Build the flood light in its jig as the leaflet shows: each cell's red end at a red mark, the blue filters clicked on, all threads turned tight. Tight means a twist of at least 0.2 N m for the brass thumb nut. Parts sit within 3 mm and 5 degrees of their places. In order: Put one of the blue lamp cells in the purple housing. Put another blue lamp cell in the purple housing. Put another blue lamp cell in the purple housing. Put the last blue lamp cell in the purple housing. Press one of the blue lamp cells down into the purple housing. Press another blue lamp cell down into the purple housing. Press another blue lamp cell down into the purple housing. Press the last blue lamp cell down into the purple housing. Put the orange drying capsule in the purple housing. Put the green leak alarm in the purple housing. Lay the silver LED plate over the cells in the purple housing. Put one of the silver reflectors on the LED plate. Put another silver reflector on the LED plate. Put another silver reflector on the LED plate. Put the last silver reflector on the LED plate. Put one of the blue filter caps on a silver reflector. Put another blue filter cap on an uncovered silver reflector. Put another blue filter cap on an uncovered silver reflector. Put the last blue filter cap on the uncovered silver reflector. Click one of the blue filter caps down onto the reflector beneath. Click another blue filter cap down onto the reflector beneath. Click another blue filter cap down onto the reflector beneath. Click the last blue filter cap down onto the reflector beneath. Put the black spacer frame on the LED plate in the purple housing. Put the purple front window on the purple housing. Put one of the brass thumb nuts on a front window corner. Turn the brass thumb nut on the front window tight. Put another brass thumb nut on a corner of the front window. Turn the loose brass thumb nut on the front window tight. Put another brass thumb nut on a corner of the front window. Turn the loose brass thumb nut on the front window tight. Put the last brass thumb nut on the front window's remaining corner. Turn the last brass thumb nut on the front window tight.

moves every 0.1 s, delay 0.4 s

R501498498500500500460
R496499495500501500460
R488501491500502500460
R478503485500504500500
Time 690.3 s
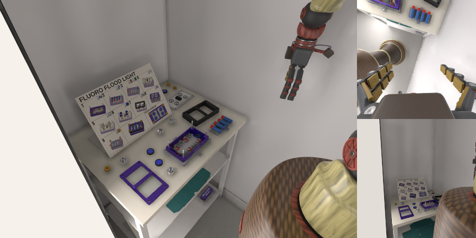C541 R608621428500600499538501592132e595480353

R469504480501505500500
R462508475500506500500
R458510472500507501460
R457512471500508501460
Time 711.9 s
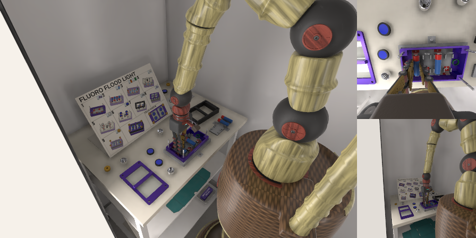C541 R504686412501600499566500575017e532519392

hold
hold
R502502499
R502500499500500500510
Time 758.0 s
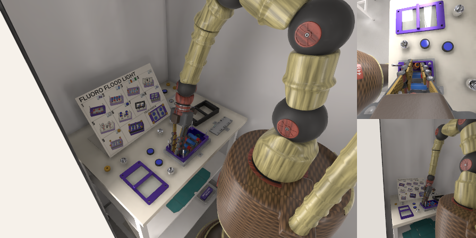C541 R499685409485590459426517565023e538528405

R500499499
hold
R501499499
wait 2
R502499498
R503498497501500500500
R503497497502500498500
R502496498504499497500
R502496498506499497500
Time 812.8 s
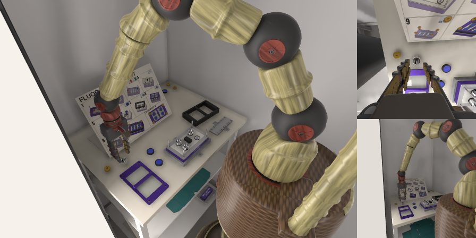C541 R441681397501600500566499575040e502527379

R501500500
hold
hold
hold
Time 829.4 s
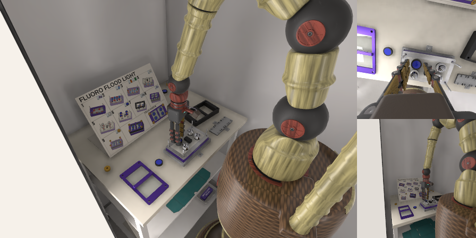C541 R502674417500600500549500587041e535509392

R471525475499498500500
R482531482
R490529489499499501500
R496524495
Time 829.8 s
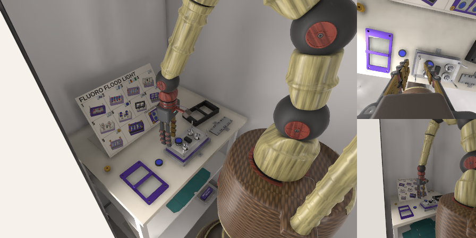C541 R490668406501600500547499588044e533507383

R499519497
R501513499
R501509500
R501505501
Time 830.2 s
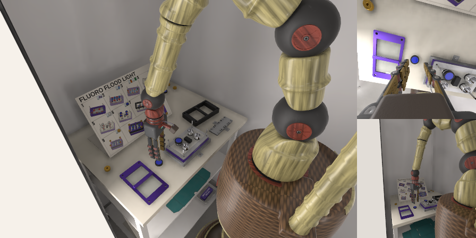C541 R480680398502600500545499589044e520515381

hold
R501500501
R501499500
hold
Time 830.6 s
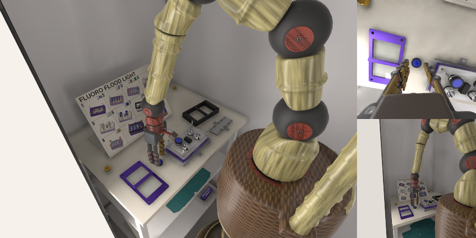C541 R480686397501600500545500589044e516520383

hold
hold
hold
hold
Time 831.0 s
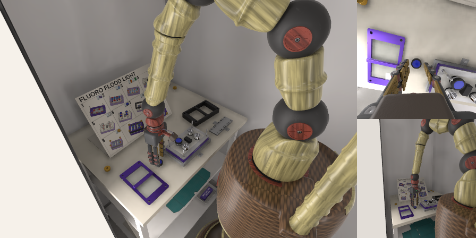C541 R480687397501600500545500589044e515521383

R502504501
R502509501
R502510501
R501506501500500500482
R501503500
R501501500
R501500500
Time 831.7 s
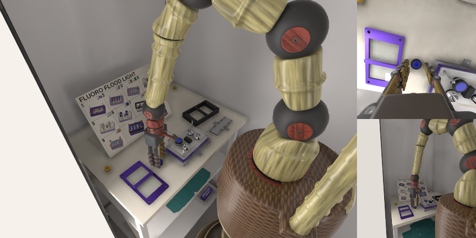C541 R480690397501600500545500589044e514523384

hold
hold
hold
hold
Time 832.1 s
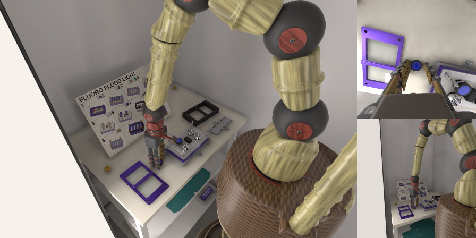C541 R480692397501600500545500589044e512525384

hold
hold
R502488501500500500490
R504477502500501500500
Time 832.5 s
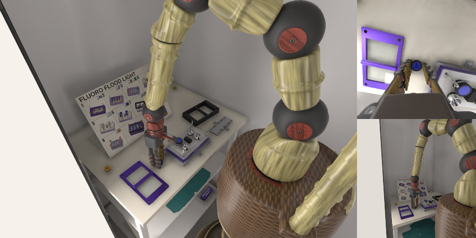C541 R480692397501600500545500589034e512525384

R510465504500504501500
R519459507500508500500
R527454511500511500500
R533457514500514499500
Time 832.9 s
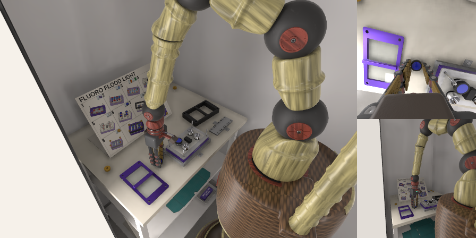C541 R480689397501600500545500589033e513524384

R541472518499519499500
R546490520499521499500
R543502519500519499500
R535508515501515498500
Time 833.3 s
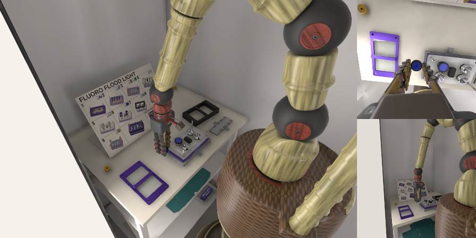C541 R488672401499600500556500583033e527511382

R522513508501509498500
R510515503501504499500
R504513501
R502509500500501500500
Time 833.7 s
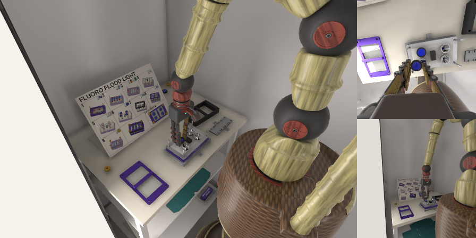C541 R506668408500600499576501565033e541504384

R501505499
R501502499
hold
hold
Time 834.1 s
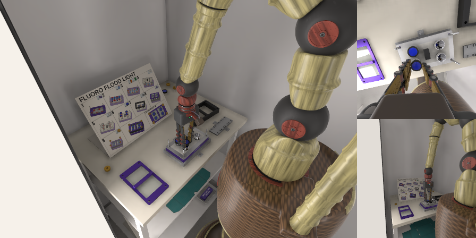C541 R510674410501600500580499560033e539507388

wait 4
R502500500
R502502500
R502503500
R501504500
R501504499
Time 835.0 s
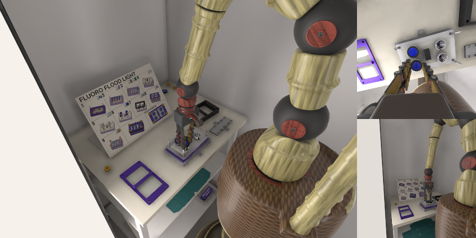C541 R510676410501600499580500559033e538508389

R501504499
R501502500
R501500500
hold
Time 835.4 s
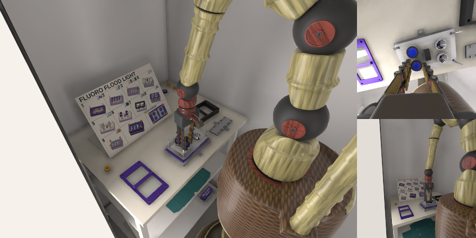C541 R510677410501600499580500559033e537510390

hold
R501500500500500500510
R501499500500500500508
hold
hold
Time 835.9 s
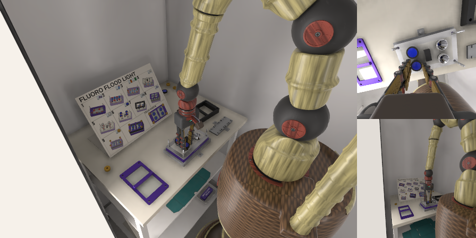C541 R510678410501600499580500559033e536511391

R501498499
R501495499
R501487500
R502478503
R502474516
R502476533500500500503
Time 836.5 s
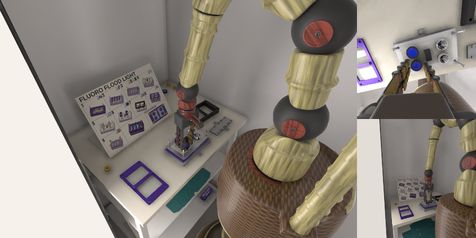C541 R510678410501600499580500559044e536510390

R502485549
R501492559
R500496564
R498496564
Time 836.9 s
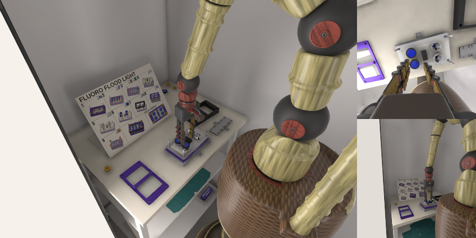C541 R510670414501600500580500559041e541506388

R497498562
R495498562
R493499561501499500500
R490500561502497500500
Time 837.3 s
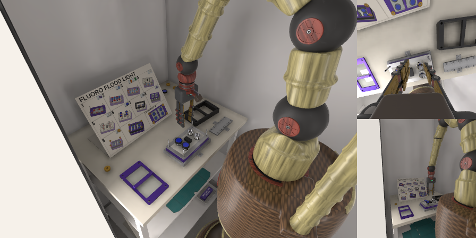C541 R509667439501600498580501559045e544507398

R488501560502496500500
R487501560501496500500
R485503559501496500500
R483506558501495500500
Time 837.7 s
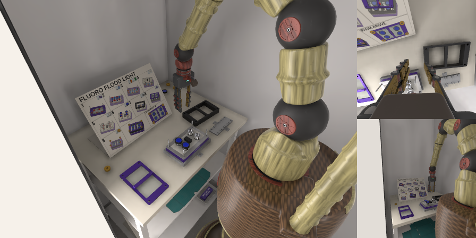C541 R506667466500600498580501560044e543514412

R481510556502495500500
R480513555502495501500
R478514554501496501500
R477514553501496501500
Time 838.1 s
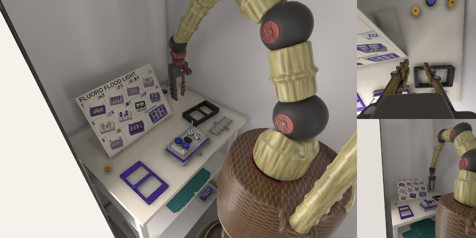C541 R500668492501600498576501565044e539525426

R477514549502496500500
R477513545502496500500
R479512538502496501500
R483512530
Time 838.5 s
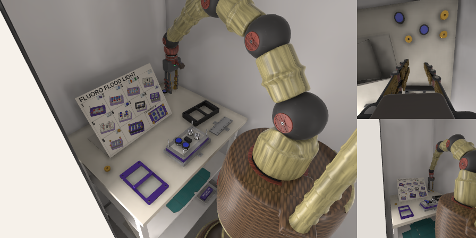C541 R491674516501600498571501570044e534543440

R489512518501499501500
R494513508501499501500
R498511502
R500507499
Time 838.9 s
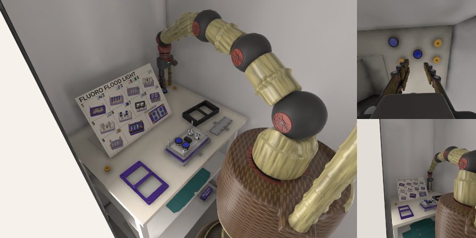C541 R481681535501600498567501574044e529567450

R501504498501500500500
R501502498
hold
hold
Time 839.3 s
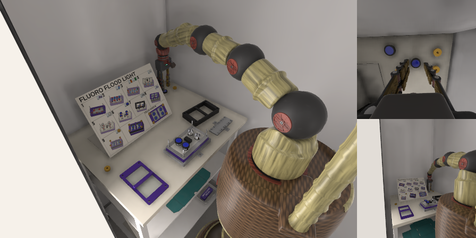C541 R479686540501600499566501575044e527581453

hold
hold
hold
R501497496
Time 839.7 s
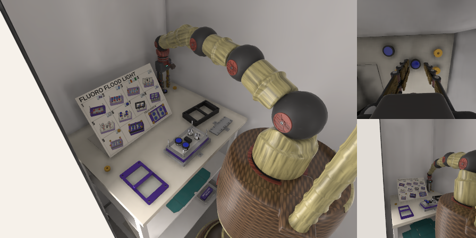C541 R479688540501600499566500575044e527583453

R501497495
hold
hold
R501498497
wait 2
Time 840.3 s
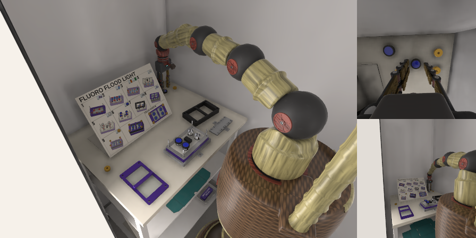C541 R479688539501600499566500575044e527582453

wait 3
R501503498
R501508497
R501510497
R501506498501500500482
R501503498
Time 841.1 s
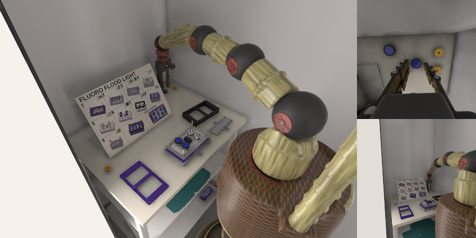C541 R478688539501600499566500575044e527581453

hold
hold
R502498498
hold
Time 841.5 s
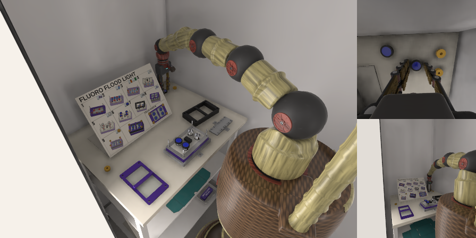C541 R479692539501600499566500575044e527584453

hold
R501498497
hold
hold
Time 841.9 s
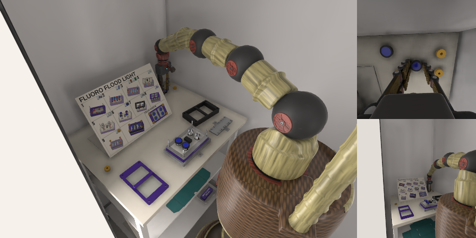C541 R479692539501600500566500575034e527585453

R501498498500500500490
hold
hold
R503488495
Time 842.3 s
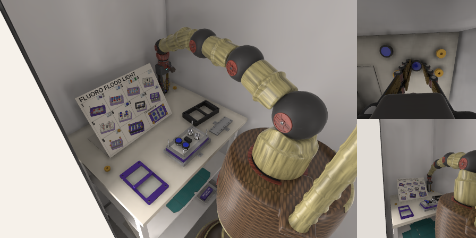C541 R479692539501600500566500575033e527585453

R506480491
R513476482
R521481472
R526483463
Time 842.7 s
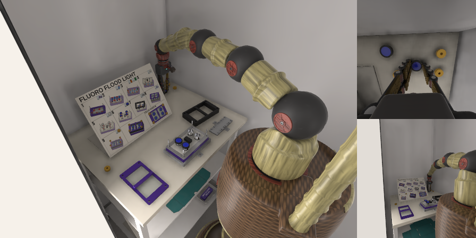C541 R479692539501600499566500575033e527585453

R530483455
R531483449
R531483445
R529483443
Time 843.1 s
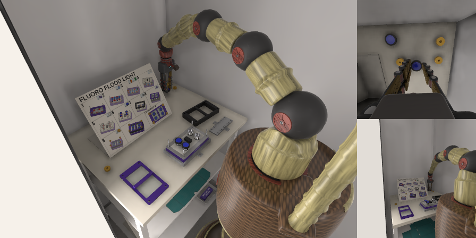C541 R484685532501600500566499575033e529567450

R527484442
R524484441
R522485439
R520486438
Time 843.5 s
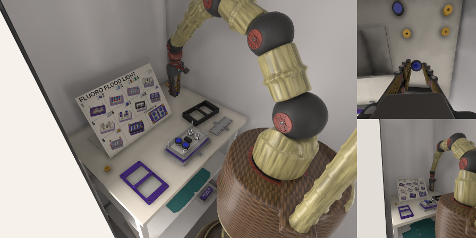C541 R498678509500600501566499575033e536543439

R517487437
R513487437
R511488437
R509491437
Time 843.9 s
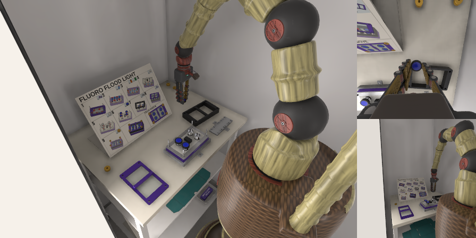C541 R509672484500600501566499575033e542525426

R506495439
R503500445
R501505454
R500509468
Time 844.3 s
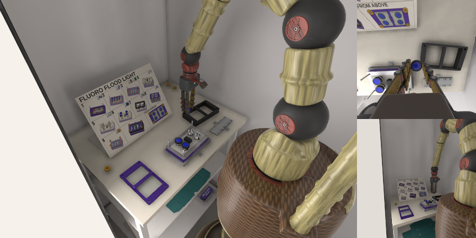C541 R514668460501600501566499575033e546513410

R500513483
R500514493
R500511498
R501506499
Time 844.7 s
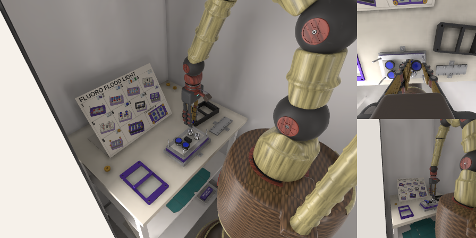C541 R516669435501600500566499575033e547508398

R501503499
hold
hold
hold
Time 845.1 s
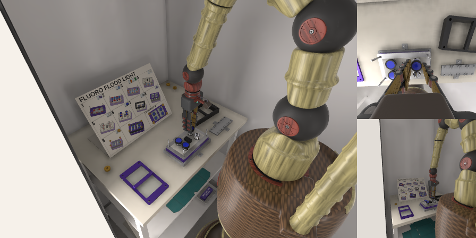C541 R516675433501600499566500575033e544510399

hold
R501499500
R500500501
hold
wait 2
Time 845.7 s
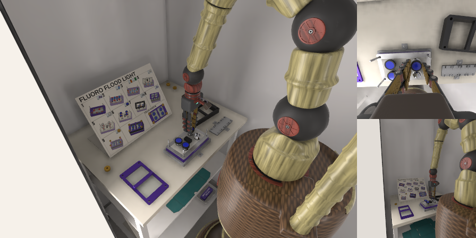C541 R516675432501600500566500575033e544511400

hold
hold
hold
hold
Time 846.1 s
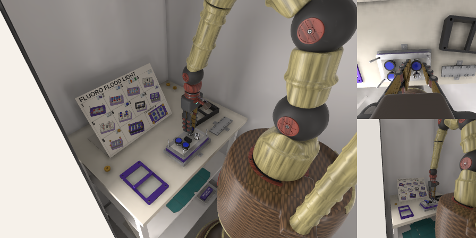C541 R516676433501600500566500575033e543511401

R501500499
R501501499
R501502499
R501503499
R501504499
R501504499
R500502499
